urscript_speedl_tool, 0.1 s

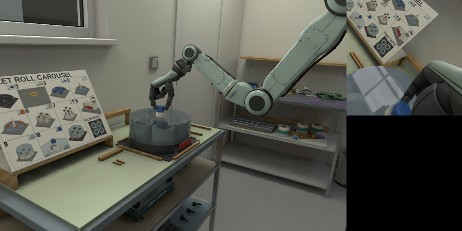R -42 283 1138, 0 100 -1, -99 0 16, 15, tips 19 31 148, 20 79 150, 8 53 76, -13 50 68. Base. Camera 1342, 1 27 96, 100 -5 0

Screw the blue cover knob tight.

speedl(in_tool([0.002, 0.004, -0.001, 0.01, 0.00, 1.43]), a=5)
rq_move(254)
set_thumb([0.000, 0.000, 0.000])
set_index([0.000, 0.000, 0.000])
set_middle([0.000, 0.009, -0.004])
set_ring([0.000, 0.009, -0.003])
set_base([0.000, 0.000, 0.00])
